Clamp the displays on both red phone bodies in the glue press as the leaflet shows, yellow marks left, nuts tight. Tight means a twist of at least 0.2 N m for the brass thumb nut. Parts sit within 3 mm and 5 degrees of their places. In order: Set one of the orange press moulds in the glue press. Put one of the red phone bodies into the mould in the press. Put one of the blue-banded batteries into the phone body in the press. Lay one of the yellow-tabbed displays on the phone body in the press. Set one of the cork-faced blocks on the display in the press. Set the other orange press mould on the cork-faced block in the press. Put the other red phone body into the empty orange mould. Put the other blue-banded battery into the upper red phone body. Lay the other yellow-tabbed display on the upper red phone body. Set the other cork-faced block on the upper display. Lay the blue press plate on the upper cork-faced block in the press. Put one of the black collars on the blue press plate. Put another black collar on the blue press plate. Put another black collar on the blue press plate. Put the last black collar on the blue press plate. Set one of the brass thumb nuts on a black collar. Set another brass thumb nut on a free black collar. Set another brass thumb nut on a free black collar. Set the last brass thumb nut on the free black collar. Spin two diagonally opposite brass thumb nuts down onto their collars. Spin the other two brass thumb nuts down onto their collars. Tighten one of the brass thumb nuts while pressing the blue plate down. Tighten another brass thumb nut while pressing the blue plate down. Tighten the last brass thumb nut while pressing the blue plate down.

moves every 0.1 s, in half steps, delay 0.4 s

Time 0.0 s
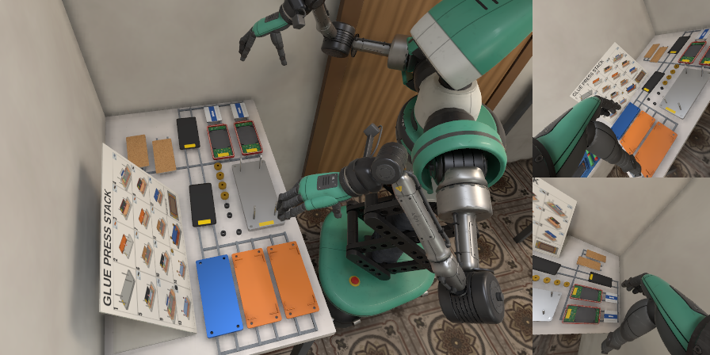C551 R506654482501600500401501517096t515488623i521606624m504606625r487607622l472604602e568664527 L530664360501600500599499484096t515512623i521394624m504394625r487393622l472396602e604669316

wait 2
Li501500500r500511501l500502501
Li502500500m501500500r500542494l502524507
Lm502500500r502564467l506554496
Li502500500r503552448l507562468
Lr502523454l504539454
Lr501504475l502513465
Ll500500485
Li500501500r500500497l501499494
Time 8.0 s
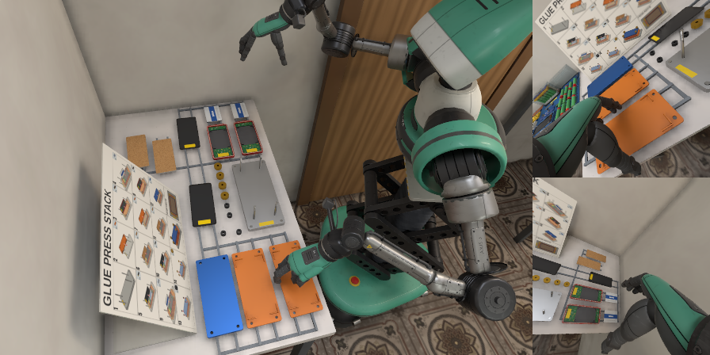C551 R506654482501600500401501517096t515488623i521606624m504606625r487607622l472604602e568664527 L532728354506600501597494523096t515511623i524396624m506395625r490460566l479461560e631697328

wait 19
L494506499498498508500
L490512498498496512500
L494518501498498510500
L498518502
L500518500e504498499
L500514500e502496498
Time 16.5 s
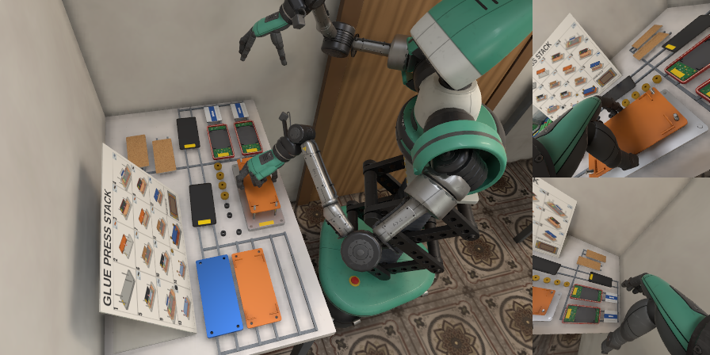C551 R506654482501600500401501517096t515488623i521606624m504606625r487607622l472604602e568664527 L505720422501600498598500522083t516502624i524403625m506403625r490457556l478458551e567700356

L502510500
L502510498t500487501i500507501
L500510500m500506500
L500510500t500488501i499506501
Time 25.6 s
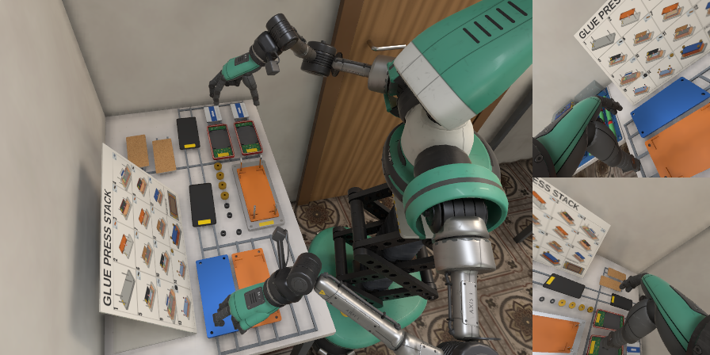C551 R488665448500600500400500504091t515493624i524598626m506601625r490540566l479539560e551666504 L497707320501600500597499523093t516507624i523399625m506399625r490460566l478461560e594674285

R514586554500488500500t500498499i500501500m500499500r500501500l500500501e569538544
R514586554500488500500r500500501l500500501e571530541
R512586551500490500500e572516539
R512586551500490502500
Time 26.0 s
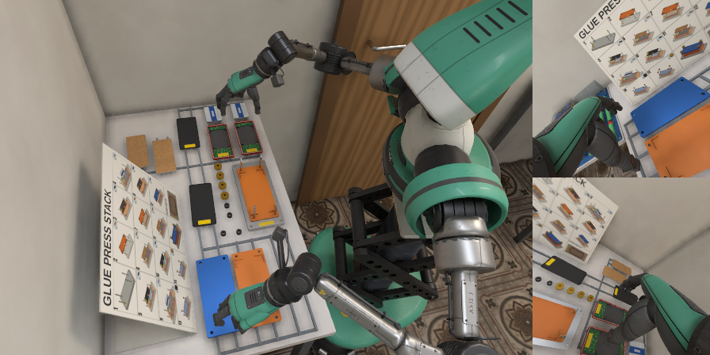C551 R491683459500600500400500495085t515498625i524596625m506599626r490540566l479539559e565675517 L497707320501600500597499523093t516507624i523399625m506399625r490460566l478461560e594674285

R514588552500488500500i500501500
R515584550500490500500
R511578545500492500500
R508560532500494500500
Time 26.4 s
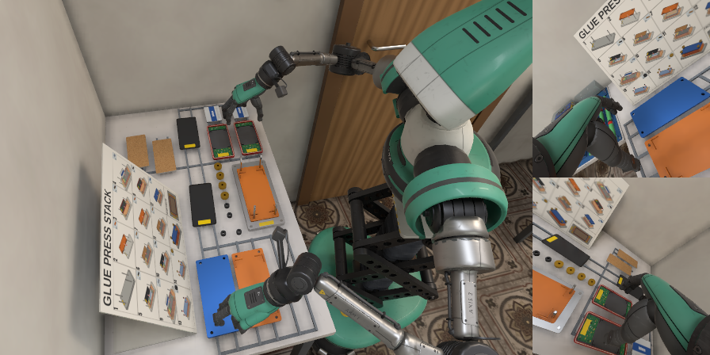C551 R494702470500600500401500487085t515497625i524597625m506597626r490540566l478539560e580681526 L497707320501600500597499523093t516507624i523399625m506399625r490460566l478461560e594674285

R505540517500496500500
R501520506
R500506502500498500500
hold
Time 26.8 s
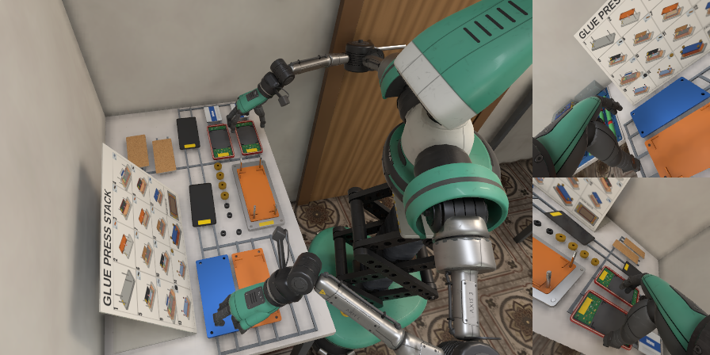C551 R497720481500600500402500479087t515496624i524598625m506597626r490540566l478539560e592681531 L497707320501600500597499523093t516507624i523399625m506399625r490460566l478461560e594674285

hold
R500512500
R500522500500500502500
R502526498
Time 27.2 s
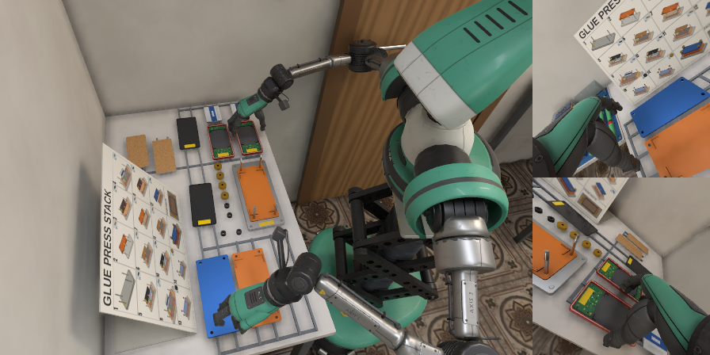C551 R497725483500600500403500477087t515496624i524598625m506597626r490540566l478539560e594681532 L497707320501600500597499523093t516507624i523399625m506399625r490460566l478461560e594674285

R500522500
R500520500
R500516500
R500510500
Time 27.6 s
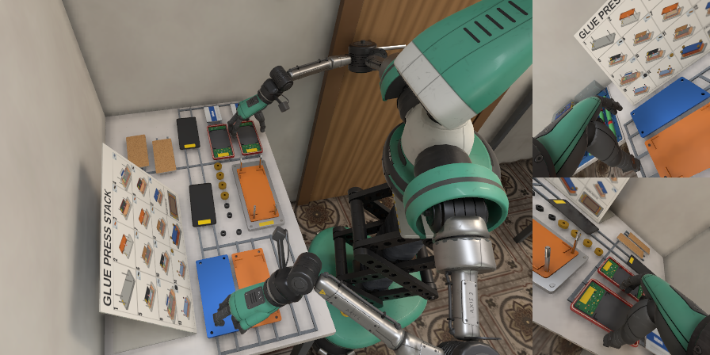C551 R497728483499600499403499476087t515496624i524598625m506597626r490540566l478539560e594682532 L497707320501600500597499523093t516507624i523399625m506399625r490460566l478461560e594674285

hold
hold
hold
Rt500506500i500494500m500495500
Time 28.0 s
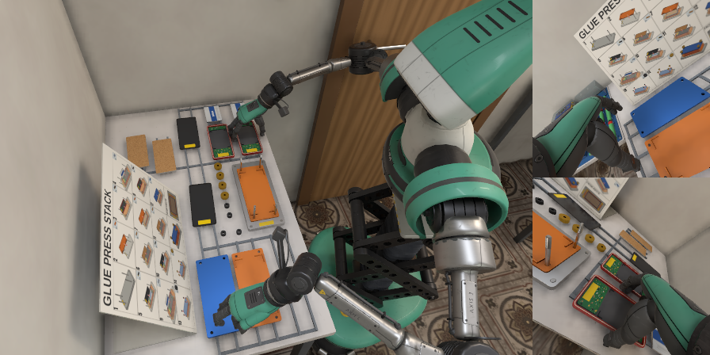C551 R497732483499600499403499477087t515496624i524598625m506597626r490540566l478539560e595683531 L497707320501600500597499523093t516507624i523399625m506399625r490460566l478461560e594674285

Rt500511500i500489500m500490500
Rt500505501i500498501m500498500r500500499
Rt500501500i500499500m500499500r500501500
Ri500501500m500496500
Rt500506500i500497500m500496500r500500499l501500499
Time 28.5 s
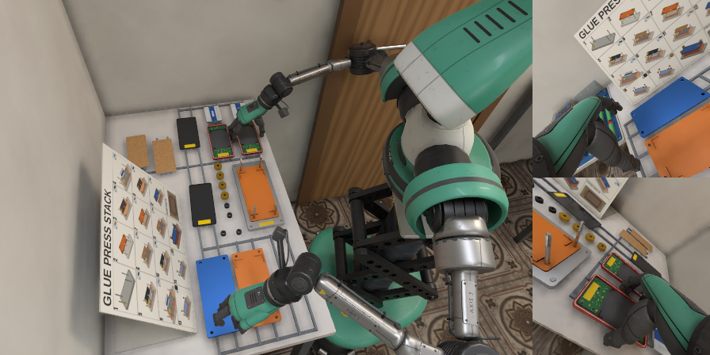C551 R497733483499600499403499477085t515497624i524597625m506597626r490540566l478539560e595683531 L497707320501600500597499523093t516507624i523399625m506399625r490460566l478461560e594674285

Rt500513500i500495500m500494499r500500497l501500497
Rt501519500i499492500m500493499
Rt501516500m500491499r500500497
Rt501517499i499492500m500490499r500500497l501500497
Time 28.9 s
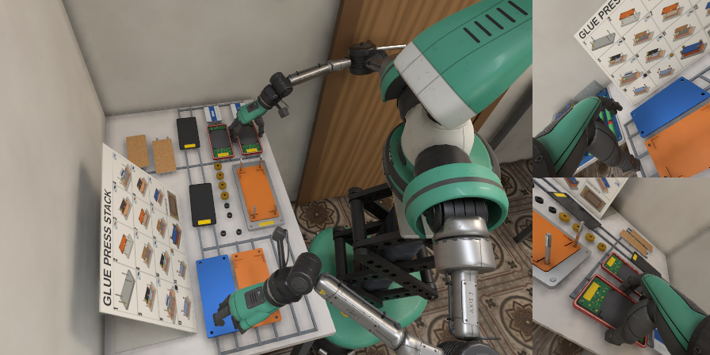C551 R497733483499600499403499477074t515502625i524592626m506590626r490541566l478539560e595683531 L497707320501600500597499523093t516507624i523399625m506399625r490460566l478461560e594674285

hold
Rt500517499i500492500m500490499r500500497
Rr500500497l500500498
R500490498
R500472498
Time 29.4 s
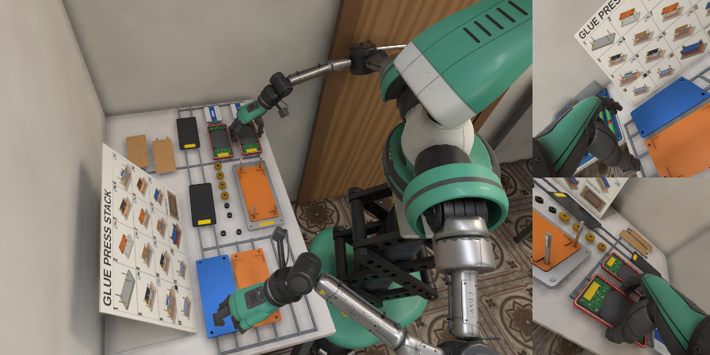C551 R497733483499600499403499477069t515506625i523590626m506590625r490540562l479539556e595683531 L497707320501600500597499523093t516507624i523399625m506399625r490460566l478461560e594674285

R502452490r500501498l500501498
R503438476
R507430456
R509428436r499501499l500501499
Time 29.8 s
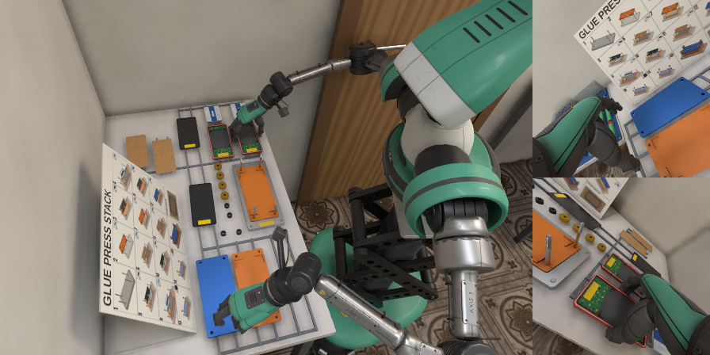C551 R497732483499600499403499477069t515506625i524590625m506589625r491540559l479539553e595683531 L497707320501600500597499523093t516507624i523399625m506399625r490460566l478461560e594674285

R510438420
R512456409
R513474403r500502499l500501500e442520462
R514488399e440522455
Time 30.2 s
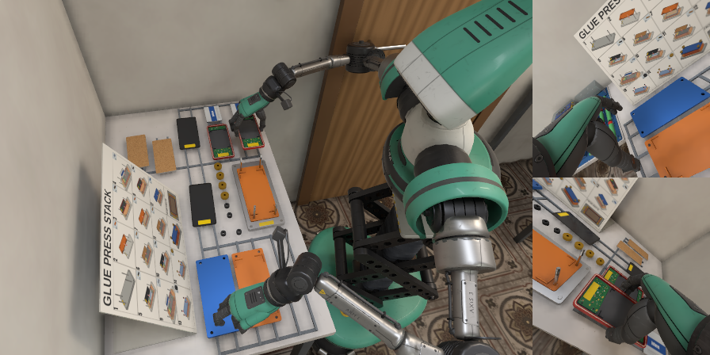C551 R498720478499600499403499477069t515506625i524590625m506589625r491541557l479540552e592682531 L497707320501600500597499523093t516507624i523399625m506399625r490460566l478461560e594674285

R514496397
R514498397
R514498397
R516500399
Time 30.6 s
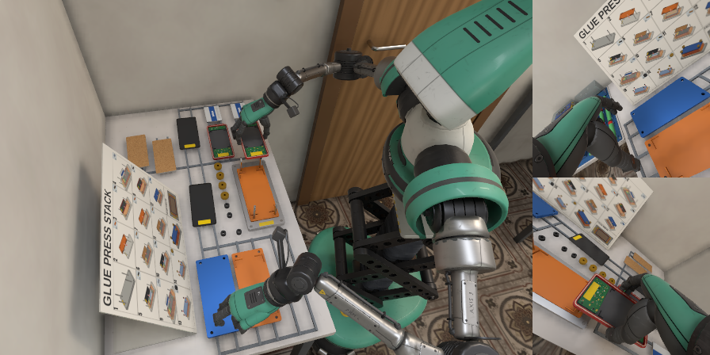C551 R500711459499600499403499477069t515506625i524590625m506589625r490542556l478541551e581685525 L497707320501600500597499523093t516507624i523399625m506399625r490460566l478461560e594674285

R513510413
R509526436
R505544464
R503556486
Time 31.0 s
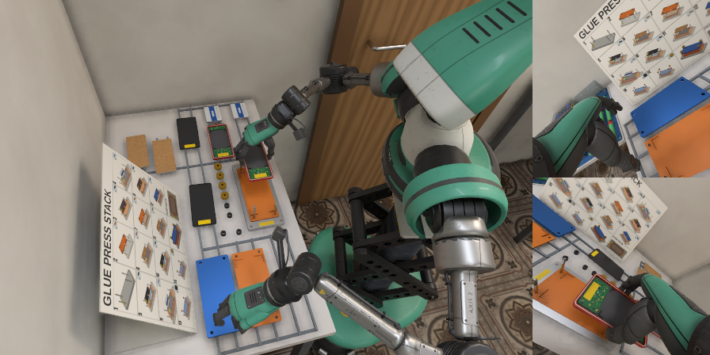C551 R503710438499600500403499477069t515506625i524590625m506589625r490543556l478542551e569691512 L497707320501600500597499523093t516507624i523399625m506399625r490460566l478461560e594674285

R502556498e517514507
R502548502
R502532502
hold
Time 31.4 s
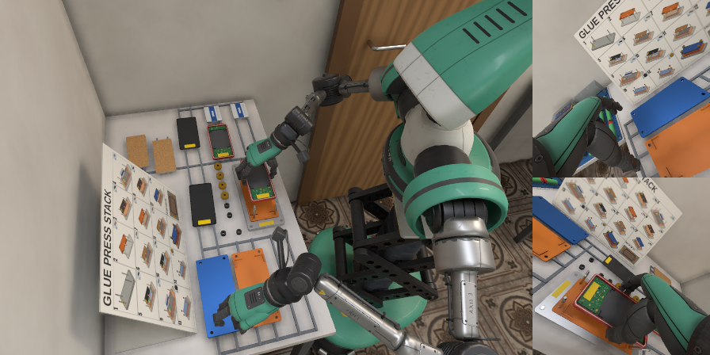C551 R505717423499600500403499476069t515506625i524590625m506589625r490543556l478542551e563695502 L497707320501600500597499523093t516507624i523399625m506399625r490460566l478461560e594674285

hold
hold
hold
R500508500
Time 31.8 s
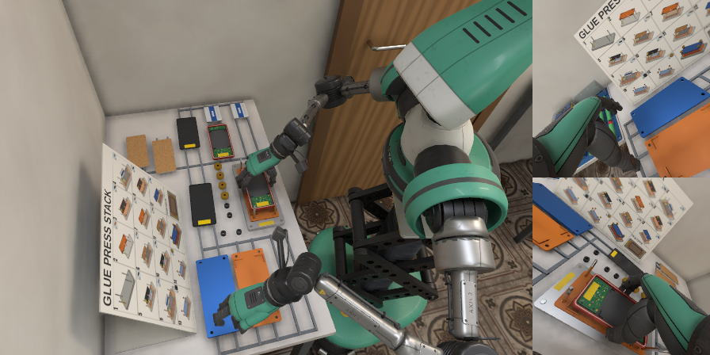C551 R505726423499600500403499477069t515506625i524590625m506589625r490543556l478542551e566698504 L497707320501600500597499523093t516507624i523399625m506399625r490460566l478461560e594674285

R498516500
R500518500
R500514500
R500508500
hold
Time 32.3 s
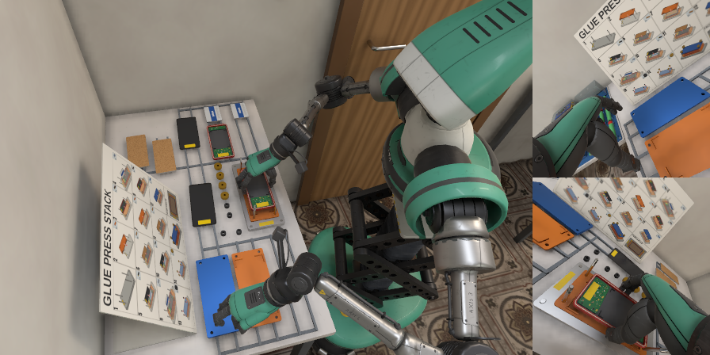C551 R505727423499600500403499476069t515506625i524590625m506589625r490543556l478542551e567698504 L497707320501600500597499523093t516507624i523399625m506399625r490460566l478461560e594674285

hold
R500500500500500498500t501513500i500494501m500493500
Rt500504500i500498500m500498500
Rt500499500i500501500m500501500
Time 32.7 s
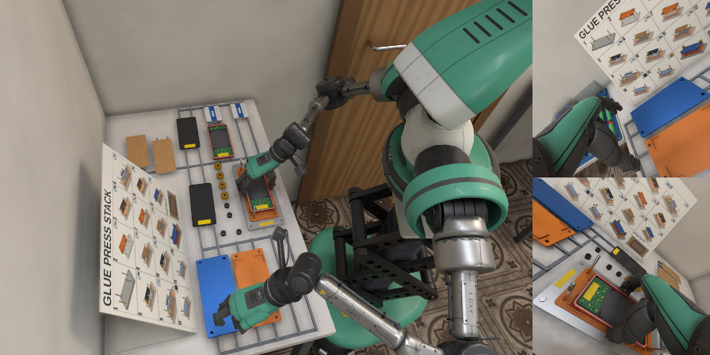C551 R505729423499600500403499476069t515505625i524589625m506589625r490543556l478542551e567699504 L497707320501600500597499523093t516507624i523399625m506399625r490460566l478461560e594674285

R500500500t500499500
Rt500499500i500502500m500502500
Rt500498500i500503500m500503500
Rt500496500i500504500m500505500
Rm500505500
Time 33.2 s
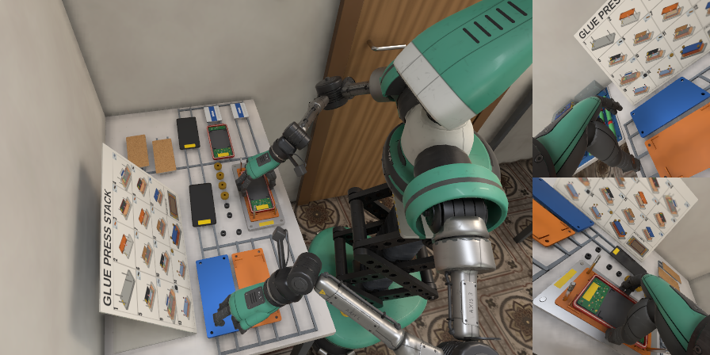C551 R505729423499600500403499476070t515504624i524590626m506589625r490543556l478542551e567699503 L497707320501600500597499523093t516507624i523399625m506399625r490460566l478461560e594674285

Rt500498500
Rt500499500m500501500r500498504l501498502e511520488
R500498500r500499504l500499503e522542474
Rr500498507l501498506e530554463
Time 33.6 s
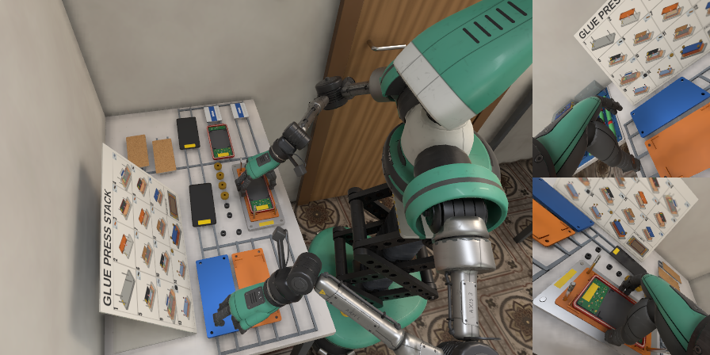C551 R505729423500600500403499476075t515502624i524592626m506592625r490543556l478542551e567699503 L497707320501600500597499523093t516507624i523399625m506399625r490460566l478461560e594674285

Rr500500504l500499504e531552459
R500498500r500500504e533550456
Rr500500502l500500502e525536464
Rr500500502
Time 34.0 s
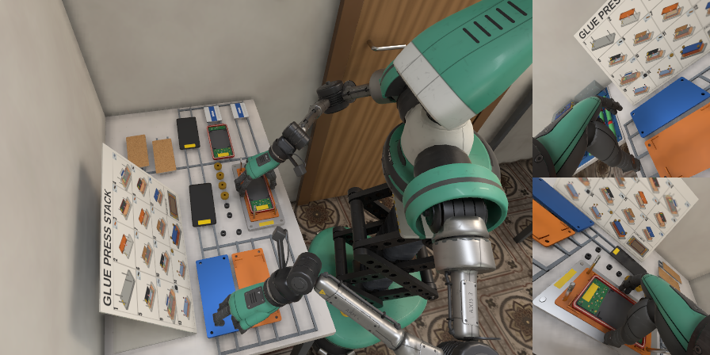C551 R505729423500600500403500476081t515499624i524595626m506596625r490541559l478541553e569703501 L497707320501600500597499523093t516507624i523399625m506399625r490460566l478461560e594674285

hold
Rr500499501l500500501
Rr500499501
Rt500501500m500498500r500499501l501499501
